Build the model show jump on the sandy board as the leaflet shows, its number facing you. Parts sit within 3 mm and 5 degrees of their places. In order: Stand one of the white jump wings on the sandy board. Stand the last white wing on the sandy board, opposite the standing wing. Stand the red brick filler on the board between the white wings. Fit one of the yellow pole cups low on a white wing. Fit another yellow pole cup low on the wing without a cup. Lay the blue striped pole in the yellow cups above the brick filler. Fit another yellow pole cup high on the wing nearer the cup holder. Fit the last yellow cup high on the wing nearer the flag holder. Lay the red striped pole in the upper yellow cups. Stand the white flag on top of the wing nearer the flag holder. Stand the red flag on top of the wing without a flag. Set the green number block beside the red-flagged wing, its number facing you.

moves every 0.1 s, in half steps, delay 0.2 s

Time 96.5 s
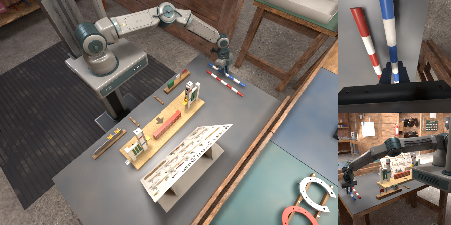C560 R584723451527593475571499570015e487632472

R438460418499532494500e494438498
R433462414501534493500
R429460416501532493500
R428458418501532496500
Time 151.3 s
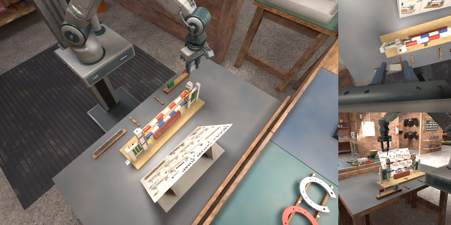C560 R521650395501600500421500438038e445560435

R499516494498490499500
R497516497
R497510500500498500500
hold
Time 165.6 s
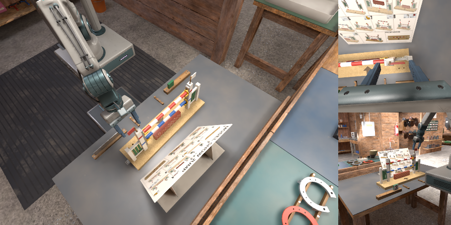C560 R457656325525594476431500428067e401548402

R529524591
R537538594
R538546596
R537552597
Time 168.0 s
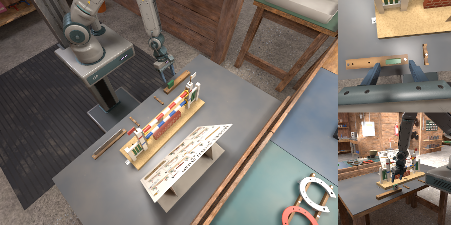C560 R494705430525594476431500428067e451567465

hold
hold
R497506500498500499495
R498514499
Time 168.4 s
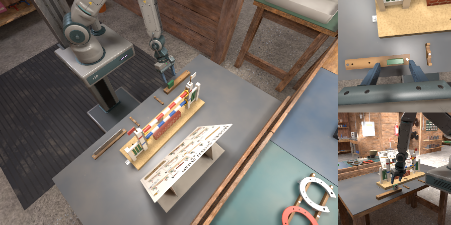C560 R494707430526594476431501428067e453569465

R500524497
R503530497
R503532497
R503532497500498500500
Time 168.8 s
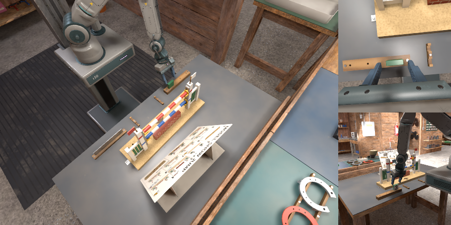C560 R494710430526593476431501428062e454571465

R501530496
R501526498
R502520501
R500512500
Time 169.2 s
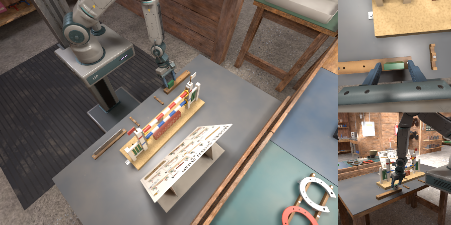C560 R495715429526594476431500427062e459576463

R498508499
hold
hold
hold
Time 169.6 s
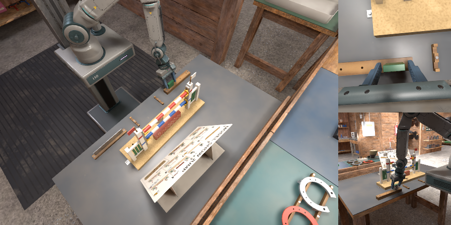C560 R496718428526594476431500427062e460579462

R499500502500500500460
R499500502500500500460
R499500502500500500460
R499500502500500500490
R499498502500500500490
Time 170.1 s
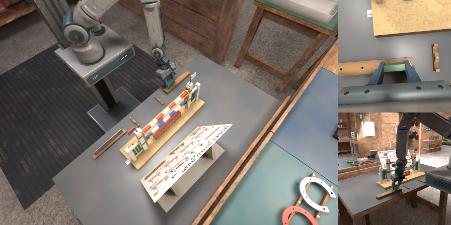C560 R496718429526594476431500427045e461579462

R499492502500500500490
R497484500
R497474500
R494470495
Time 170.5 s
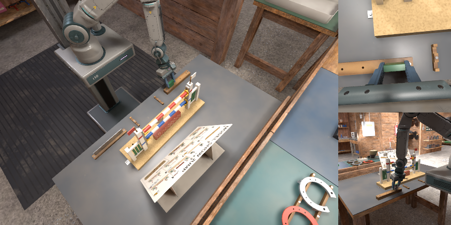C560 R496717429526594476431500427045e460578462

R487466481
R476472463
R466478441
R455488422
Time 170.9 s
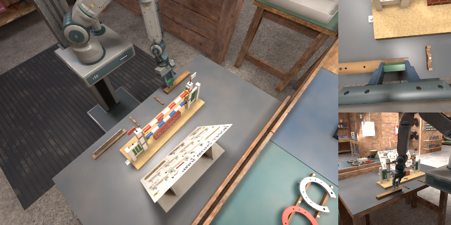C560 R494711426526594476431500427045e457573461

R447494407
R443498399
R441500398
R441500398
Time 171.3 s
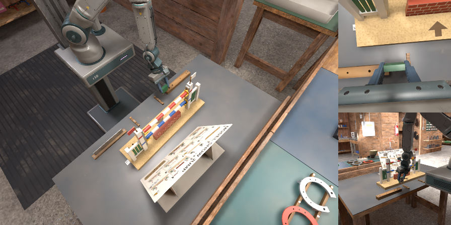C560 R487708412526594476431500427045e454568446

R441498398
R441498398
R441498398
R441500398
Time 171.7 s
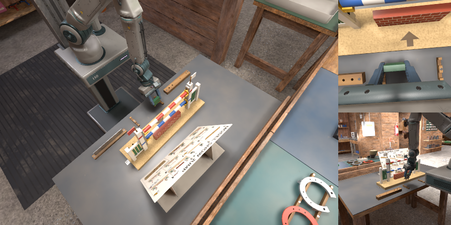C560 R474708388526594476431500427045e449567423

R441500398
R441500398
R441498395
R441498395
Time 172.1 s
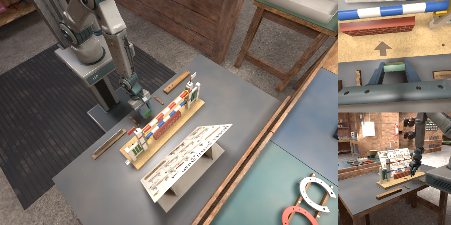C560 R462707367526594476431500427045e438566403

R443500396
R444502400
R447506407
R454510421
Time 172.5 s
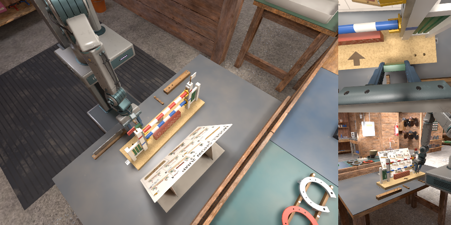C560 R451707345525594476431500427045e421568386

R466516441
R478520464
R490520484
R495514496
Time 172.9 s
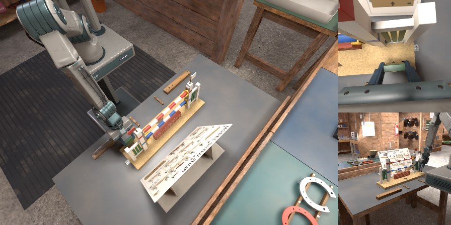C560 R443709331525594476431500427045e405572375

hold
R497502503
hold
hold
hold
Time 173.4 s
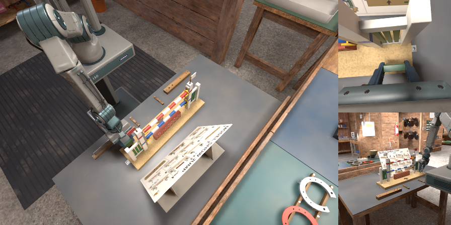C560 R442711328525594475431500427045e404575372

hold
R499506502
R497512503
R497516503
R499520504
R500522503
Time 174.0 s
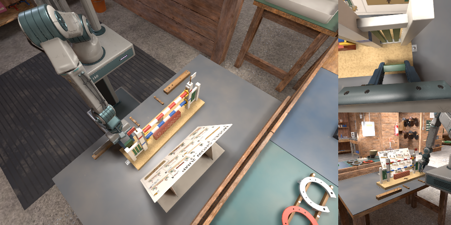C560 R441712329525594475431500428045e404576372

R499522502
R499520502
R499516502
R499510502
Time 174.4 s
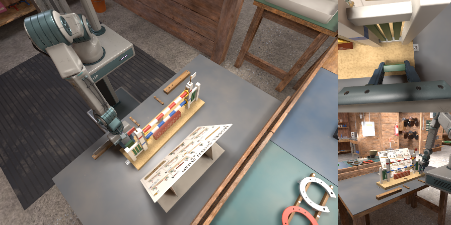C560 R442717329525594475431500427045e406579371

hold
hold
R499506502500500500517
hold
hold
